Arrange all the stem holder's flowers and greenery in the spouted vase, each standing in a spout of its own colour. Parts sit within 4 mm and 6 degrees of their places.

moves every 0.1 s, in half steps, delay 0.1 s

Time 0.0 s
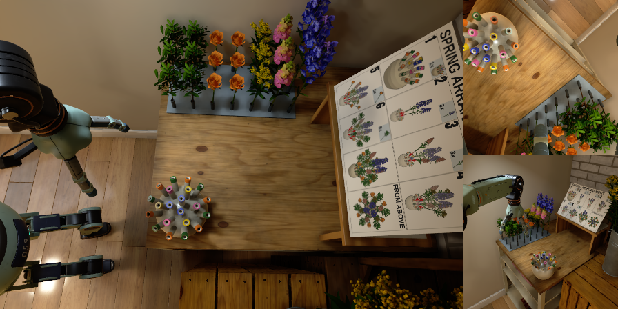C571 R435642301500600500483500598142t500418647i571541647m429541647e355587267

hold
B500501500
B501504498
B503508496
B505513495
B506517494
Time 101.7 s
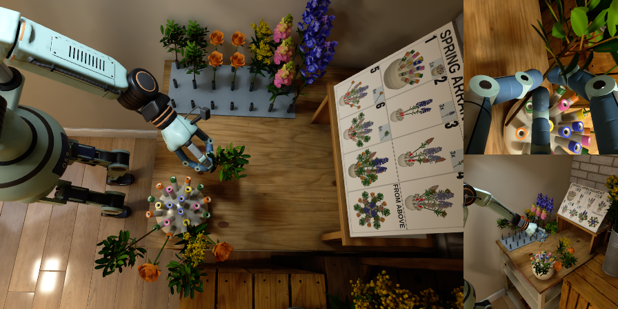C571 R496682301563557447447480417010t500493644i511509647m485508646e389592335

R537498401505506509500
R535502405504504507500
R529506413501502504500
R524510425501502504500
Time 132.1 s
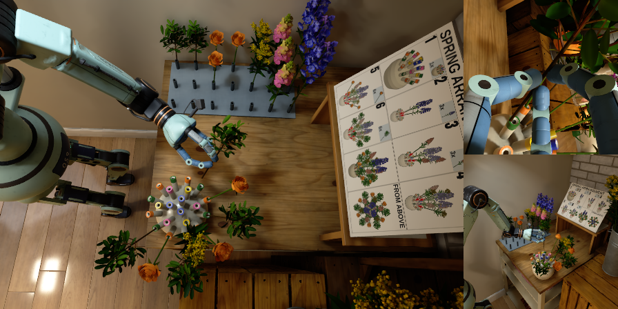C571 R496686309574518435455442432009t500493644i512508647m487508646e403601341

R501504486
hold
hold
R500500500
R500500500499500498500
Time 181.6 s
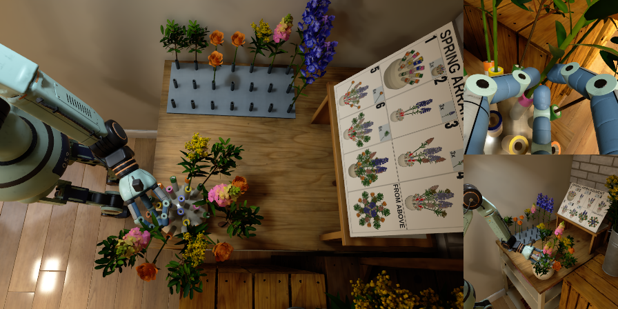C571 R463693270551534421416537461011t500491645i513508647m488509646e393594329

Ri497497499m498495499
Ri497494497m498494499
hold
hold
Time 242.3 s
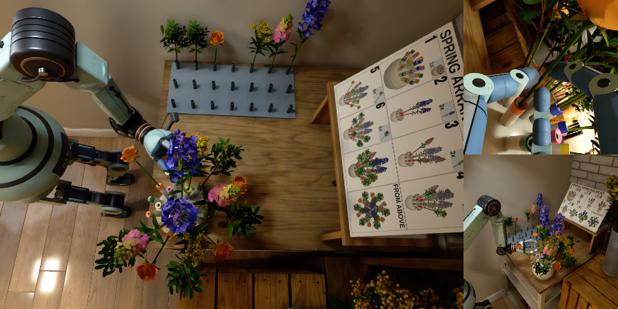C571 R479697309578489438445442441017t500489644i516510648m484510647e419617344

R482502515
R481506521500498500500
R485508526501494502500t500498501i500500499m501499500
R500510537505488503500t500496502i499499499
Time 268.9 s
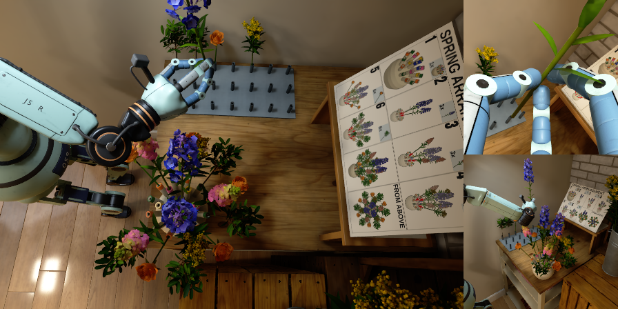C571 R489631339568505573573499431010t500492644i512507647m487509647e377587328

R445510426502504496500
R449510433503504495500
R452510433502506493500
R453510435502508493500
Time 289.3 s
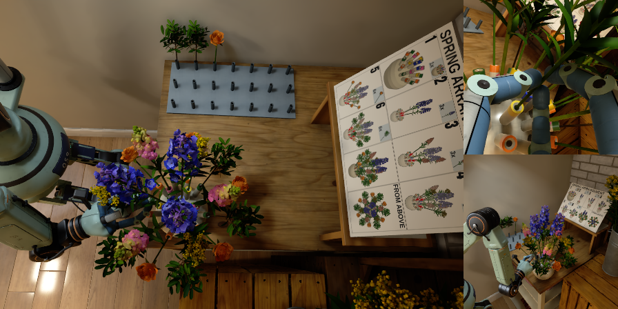C571 R454686283593491537535484408008t500493644i511506646m487508647e391609287

R503510500
R503510500
R504510499
R504510499
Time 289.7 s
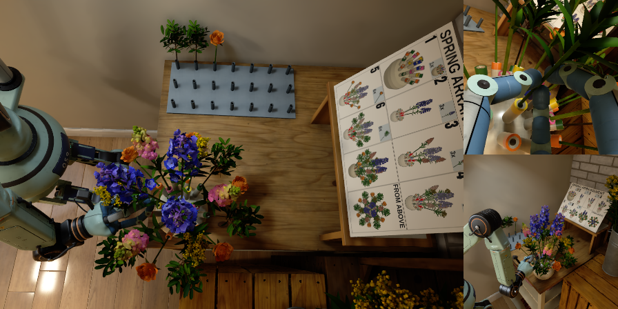C571 R454688283593491537535484408008t500493644i511506646m487508647e392611286

R503510500
R503510500
R504510499
R504510499
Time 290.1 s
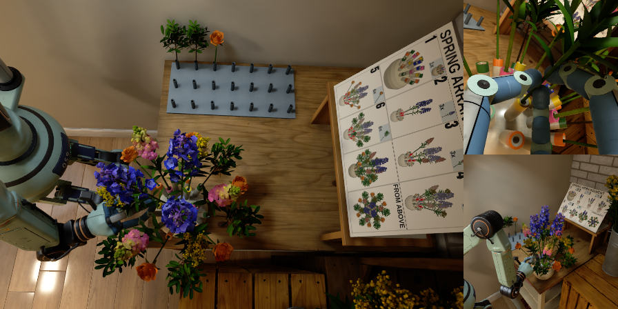C571 R455690283593491537535484408008t500493644i511506646m487508647e394613285

R503510500
R500500500
hold
hold
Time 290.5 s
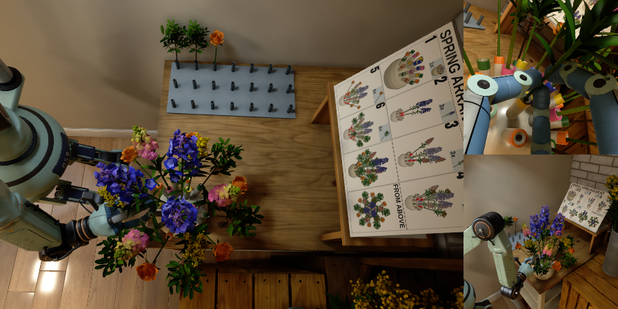C571 R455691283593491537535484408008t500493644i512506646m487508647e394613284

hold
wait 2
Rt500507496i500501500m499500500
R502500499t500503498
Rt500499500i500499500
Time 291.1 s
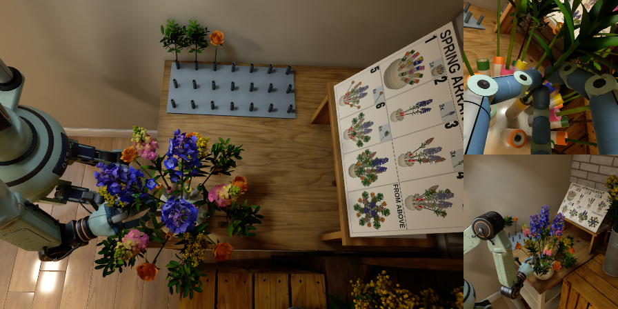C571 R455691283593491537535484408009t500493644i512508647m487509647e394613285

Rt500496501i502499500m498500500
Ri502499500
hold
hold
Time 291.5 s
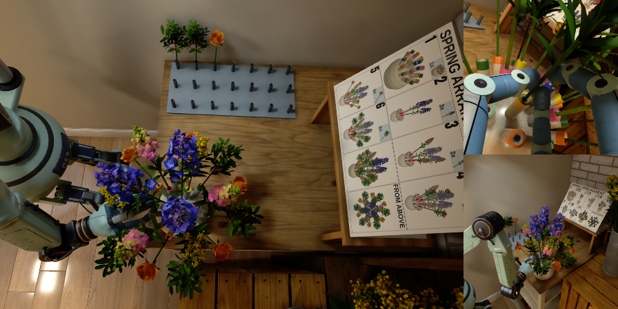C571 R456691283593491537535484408013t500490644i513508647m485510647e394613285

Rt500498501m500499500
Rt500496501
Rt500495502i501501500
B496498500
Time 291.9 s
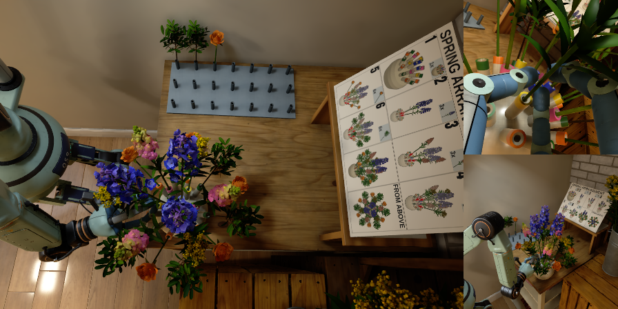C571 R456691283593491537535484408015t500487645i514507647m485509647e394613285

B486494500
B471488500
Rt500499500 B459482500
B453479500
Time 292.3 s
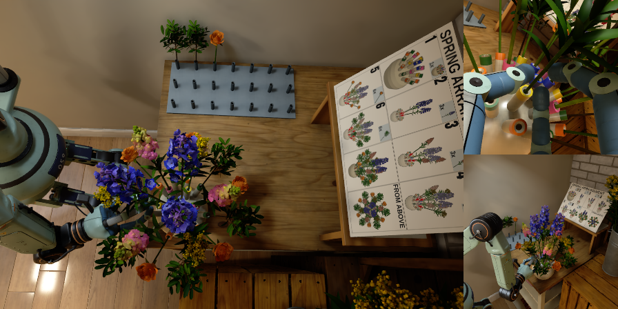C571 R448691279593491537535484408018t500484646i515508647m485509647e383613280

B453480500
B458482500
B469487500
B484493500
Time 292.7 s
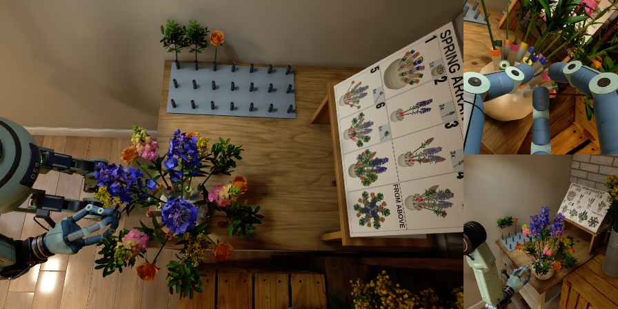C571 R427691271593491537535484408018t500484646i515508647m485509647e365613273

hold
hold
hold
hold
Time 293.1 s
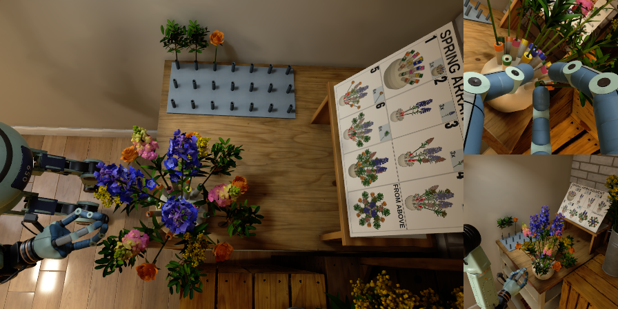C571 R426691271593491537535484408018t500484646i515508647m485509647e364613272

hold
hold
hold
R494502502
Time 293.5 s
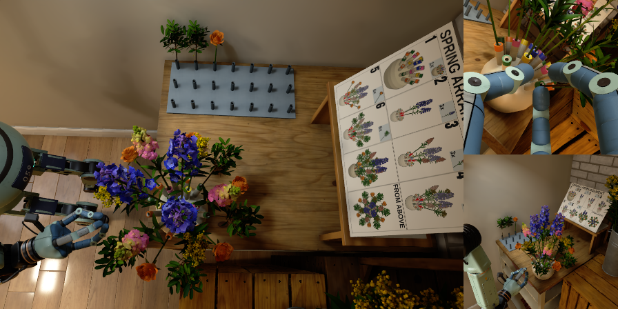C571 R425691270593491537535484408018t500484646i515508647m485509647e364613272

R491506511500498500500
R499512530501494502500
R512516552503490503500
R525522576501486504500
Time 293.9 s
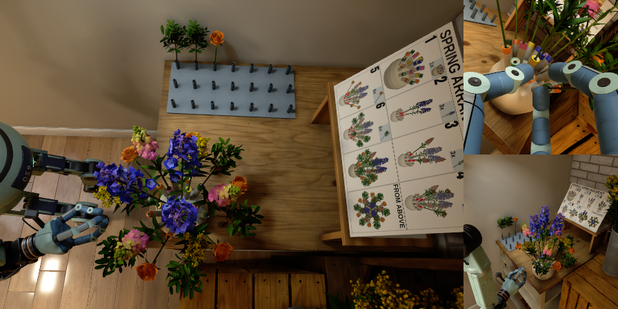C571 R425694277591492540539485409018t500484646i515508647m485509647e366614273

R531524589501482504500
R535524598504480505500
R538522598504482505500
R538522598502482506500
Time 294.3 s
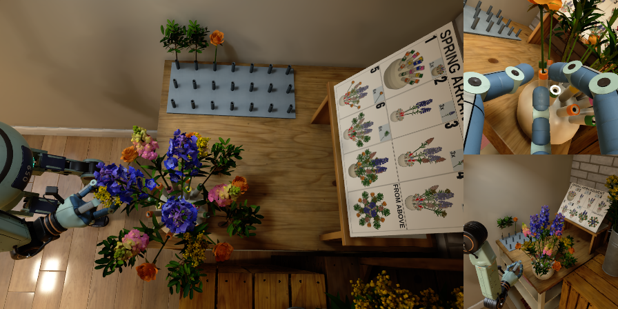C571 R433699298585494552551488415018t500484646i515508647m485509647e375617281

R538520598501480504500
R538520598501480504500
R539520596502480506500
R537518597502480506500
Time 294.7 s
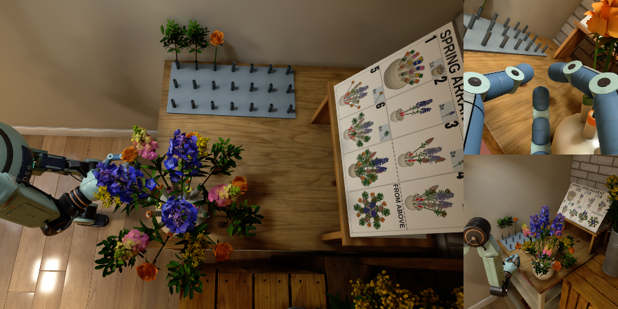C571 R441703320577496564564492423018t500484646i515508647m485509647e384620292

R535516598500480506500
R537514600500480506500
R537514600500482506500
R535514598500482506500
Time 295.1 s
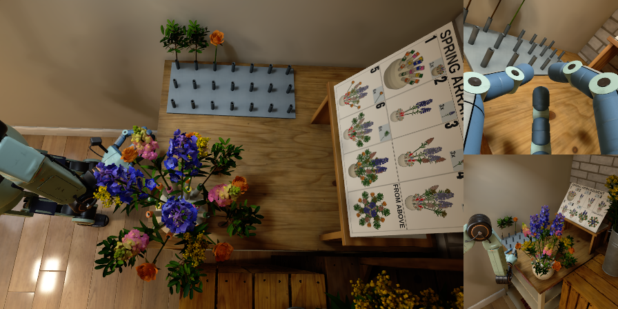C571 R448707342566498575575495434018t500484646i515508647m485509647e390623304

R537512600498482507500
R538510598498482507500
R540508597498482507500
R541506596497482505500
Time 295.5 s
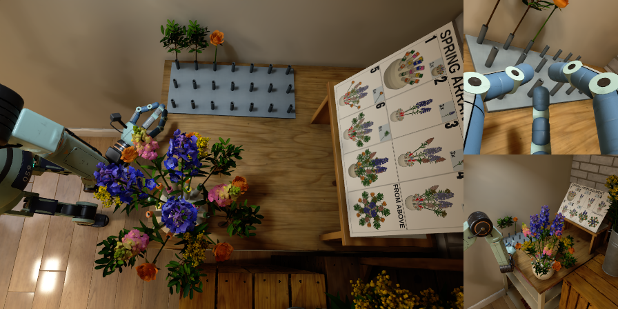C571 R456709364555502583583498445018t500484646i515508647m485509647e394625316

R543504595497482505500
R545502588498482507500
R544500578500482506500
R548500572500480506500
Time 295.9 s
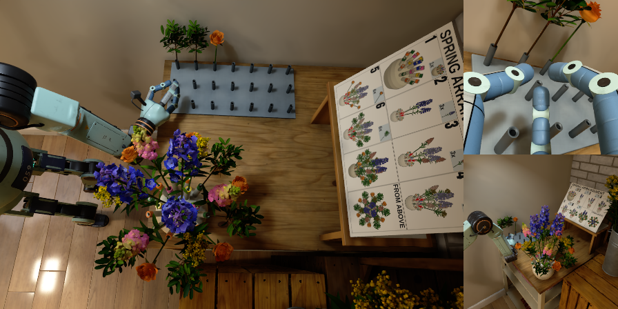C571 R465710385542505590591501458018t500484646i515508647m485509647e397630326

R551502570498478507500
R557508565496476508500
R558512556494476508500
R545512538495484507500
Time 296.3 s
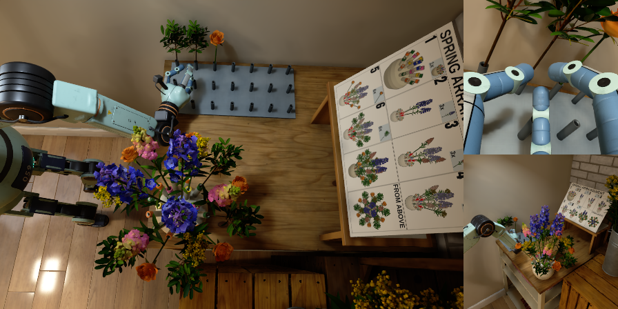C571 R476712399524509596597505475018t500484646i515508647m485509647e402641331

R526508522495492504500
R512504508497496503500
R504502502
hold
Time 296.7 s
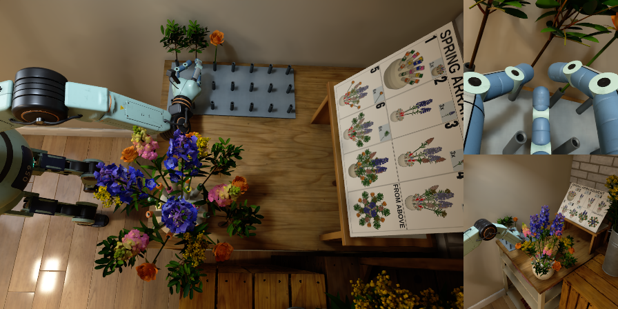C571 R479713403520512597598507479018t500484646i515508647m485509647e404646333

hold
hold
hold
R502500499
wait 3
R501500504
R503500513500500497500
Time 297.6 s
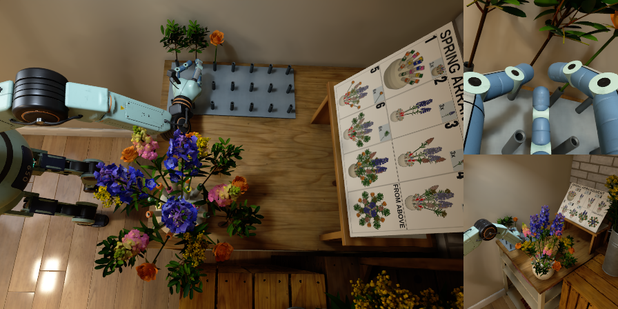C571 R480713403520512597598507479018t500484646i515508647m485509647e404646333

R504502523499500496500
R506502532499500496500
R505502537500500494500
R506504535500500494500
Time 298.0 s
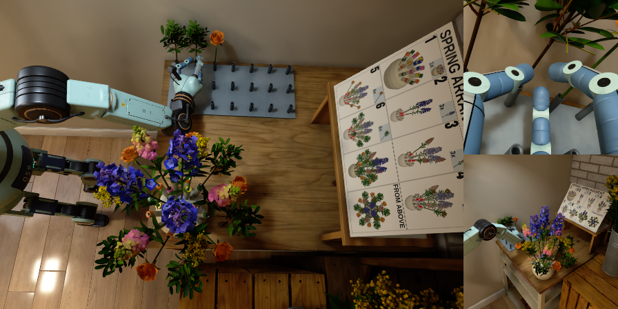C571 R481713408520511597598504479018t500484646i515508647m485509647e404648336

R505504525
R503500516
R501500507
R501500502
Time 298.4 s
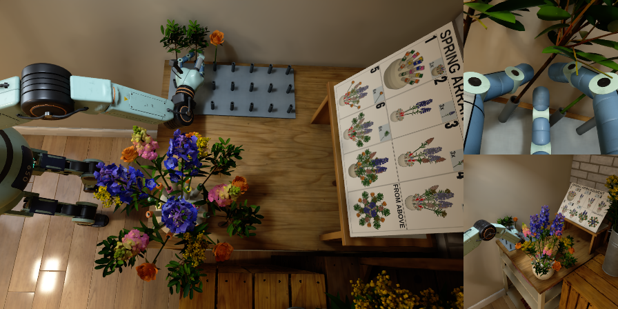C571 R481714413520511597598502479018t500484646i515508647m485509647e404650338

hold
hold
hold
hold
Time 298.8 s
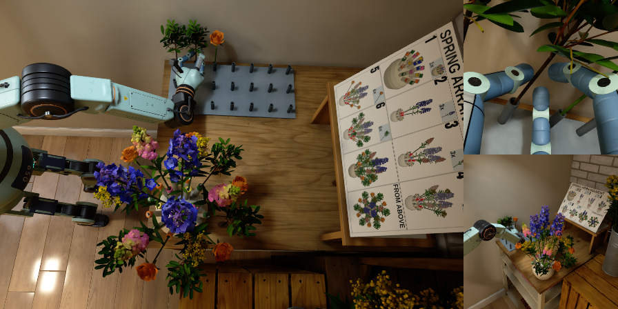C571 R482714413520511597598502479018t500484646i515508647m485509647e404650338

R500502503
R497502503
R494500502
R491500502
R491500502
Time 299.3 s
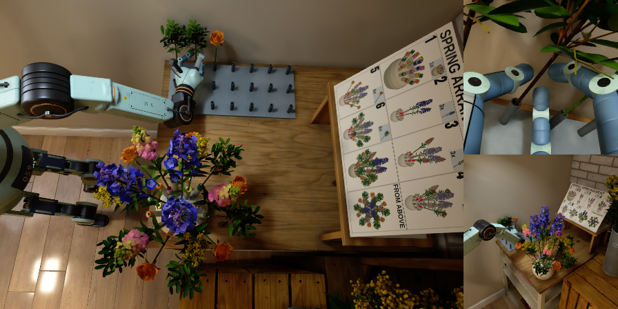C571 R481714414520511597598502479018t500484646i515508647m485509647e404649339

hold
hold
hold
Rt500508498i497498500m502499500
Rt500510496
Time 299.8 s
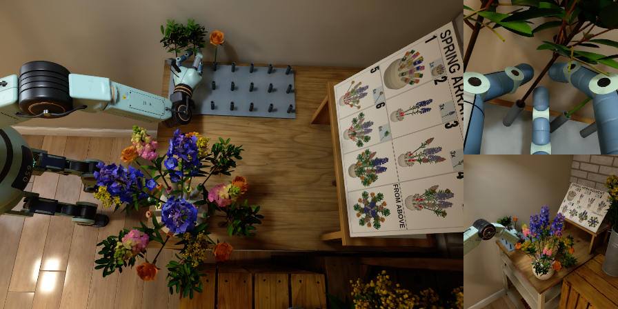C571 R480714414520511597598502479018t500484646i515508647m485509647e404649339

Rt500510496
Rt500510496
Rt500509496i497498499m500499499
Ri496496498m500497498
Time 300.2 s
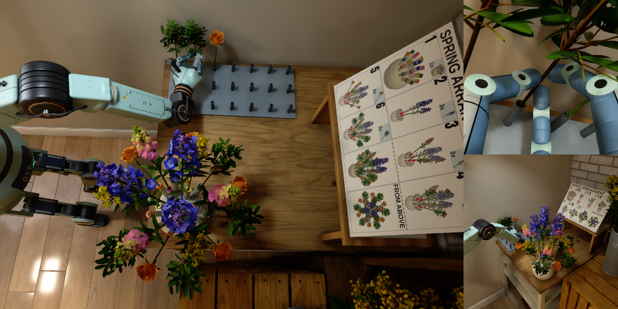C571 R480714414520511597598502479010t500493644i513509647m487509647e404649339

Ri496493497m500496498
Ri496491496m501494498
R500500500m501493498
hold
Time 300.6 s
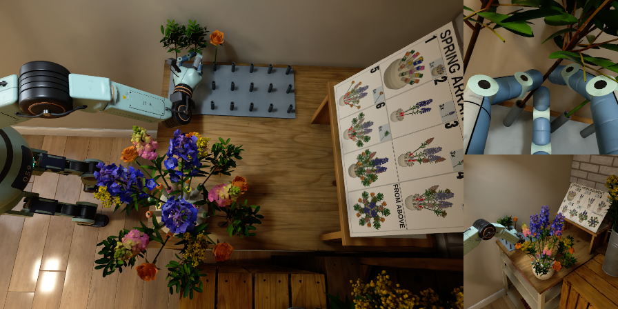C571 R480714414520511597598502479009t500493644i512509647m486509646e404649339

hold
hold
R500488500
R500474500500496500500
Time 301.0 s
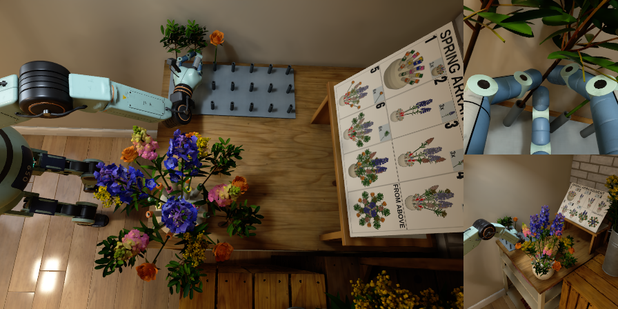C571 R480713414520511597598502479009t500493644i512508647m486508646e404648339

R501460502497490500500
R503452500497486500500
R503452497500490500500
R506460492
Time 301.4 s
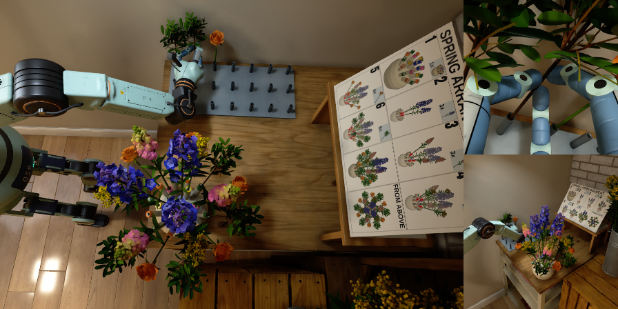C571 R480703414513512598599502487009t500493644i512508647m486508646e403645338

R515474477497506497500
R525486455496514493500
R534496435498522488500
R539500423500528487500
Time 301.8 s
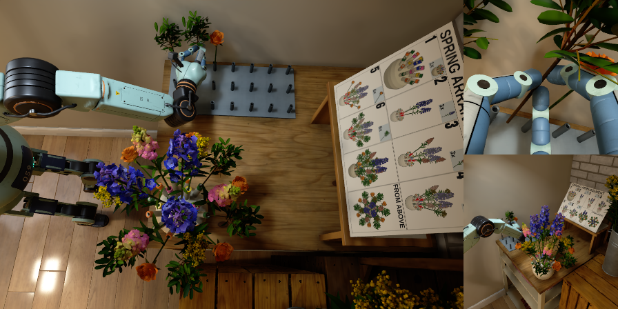C571 R485700405523512597597497477009t500493644i512508647m486508646e402640334

R535496426503532485500
R525494440506532482500
R518494456509532482500
R513494466511532485500
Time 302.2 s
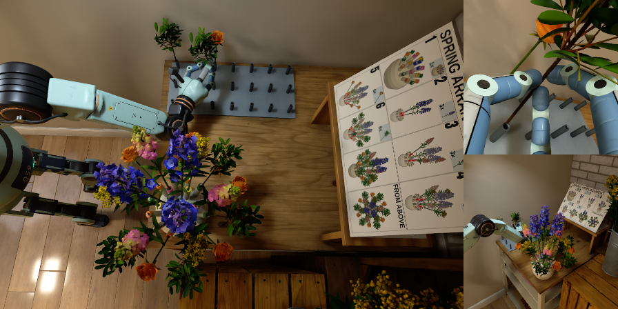C571 R492698391546504589588487455009t500493644i512508647m486508646e400636329

R505494472511532485500
R501494473508534485500
R497496471507536486500
R494500468505536488500
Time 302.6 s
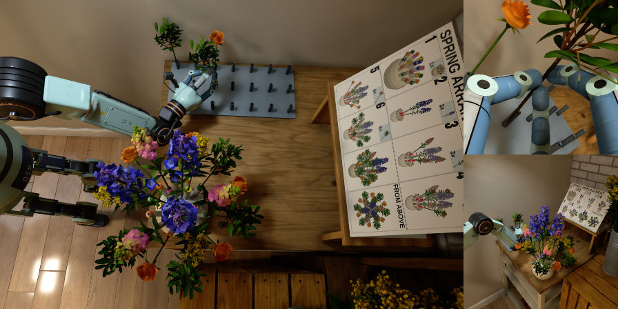C571 R493697384567493574572482433009t500493644i512508647m486508646e399633331

R492502462501536489500
R488502455497536490500
R483504449495536491500
R481502446495536491500
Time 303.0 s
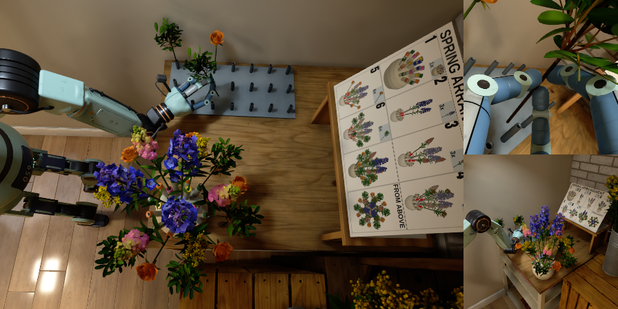C571 R491697374583488554550476417009t500493644i512508647m486508646e397629332

R478500440492536491500
R477498436491536492500
R473492431488536492500
R471490431488536492500
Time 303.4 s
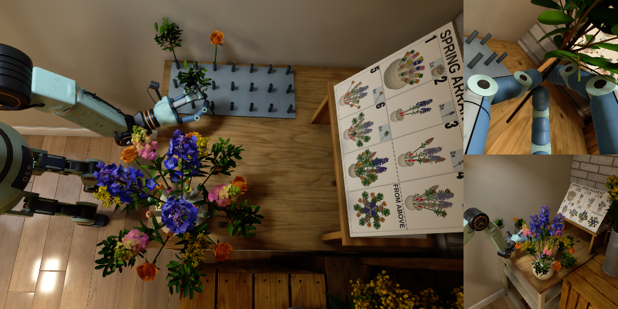C571 R486697358594486531525467409009t500493644i512508647m486508646e394625332

R471488431489536491500
R469484432491536492500
R466480432491536492500
R466478435492536491500
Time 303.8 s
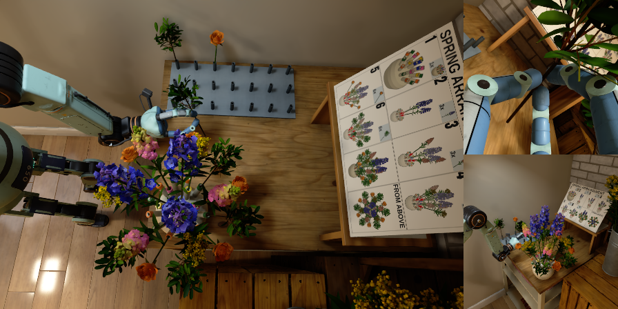C571 R479694342598482506498458409009t500493644i512508647m486508646e392622332

R464478439492536491500
R462480443492536491500
R459478445494538490500
R459478448495538491500
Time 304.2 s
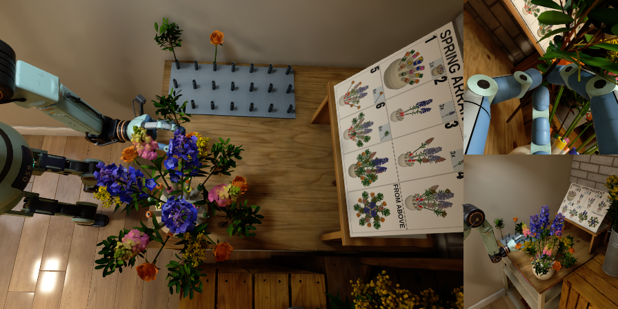C571 R471689328595476481472454416009t500493644i512508647m486508646e390620334

R461482454495534491500
R465488459496530493500
R477494470498522494500
R489498481499514496500
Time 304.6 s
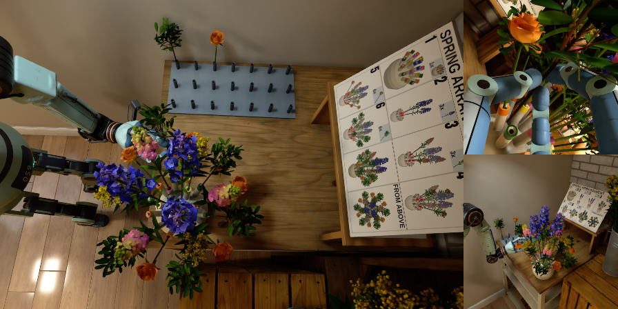C571 R463686319588471463453452426009t500493644i512508647m486508646e390620335

R498500491
hold
hold
hold
hold
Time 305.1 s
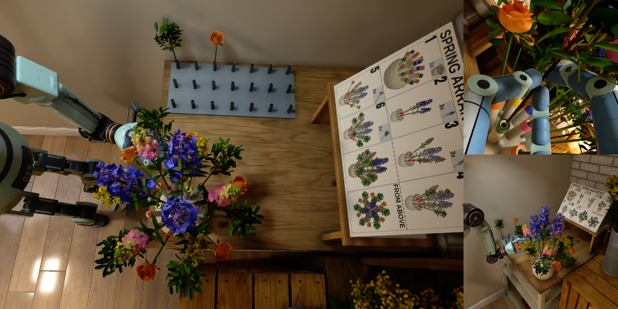C571 R463686317587470460450453427009t500493644i512508647m486508646e390620335

R500500500
R500502497
R502504496
R502504496
R502506496
R503508495
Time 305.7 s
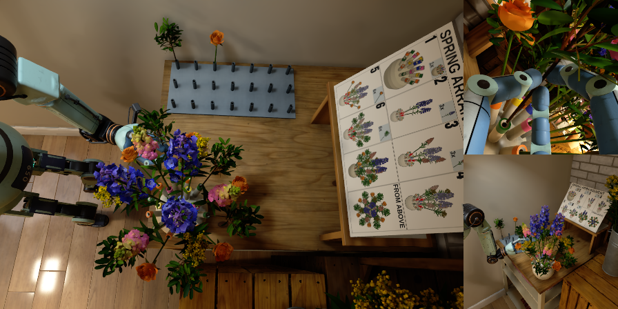C571 R463687317587470460450453427009t500493644i512508647m486508646e391621335

R502508493
R500508494
R500508494
R502508493
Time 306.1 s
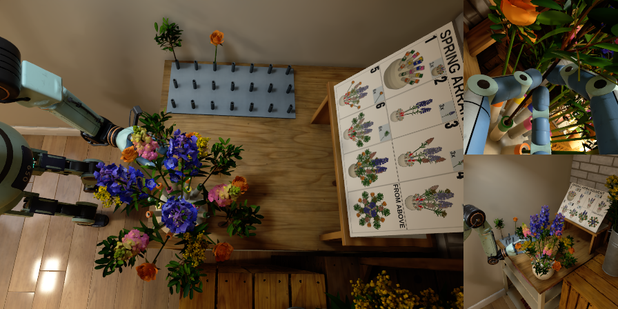C571 R464689315587470460450453427009t500493644i512508647m486508646e392623334

R502508493
R502510493
R500510494
R500508494
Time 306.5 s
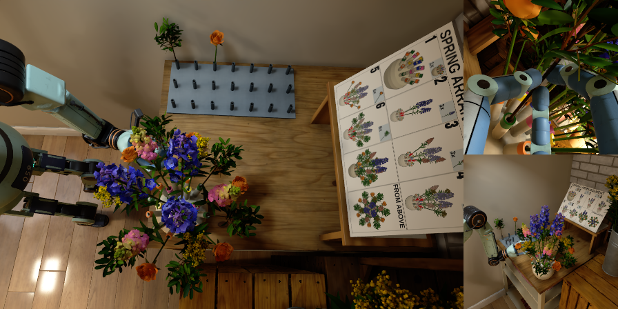C571 R464691314587470460450453427009t500493644i512508647m486508646e393624333

R502508493
R502508493
R502508493
R502508493
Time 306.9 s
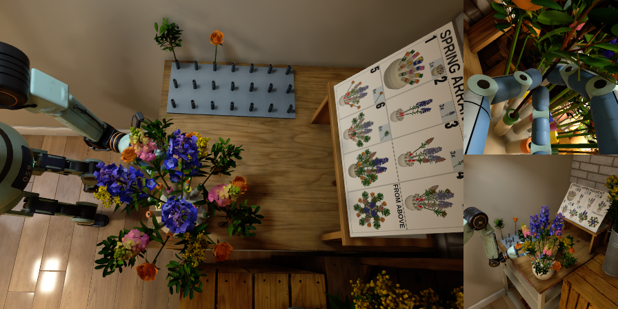C571 R464692313587470460450453427009t500493644i512508647m486508646e395626333

R500510494
R500510494
R502508493
R502508493
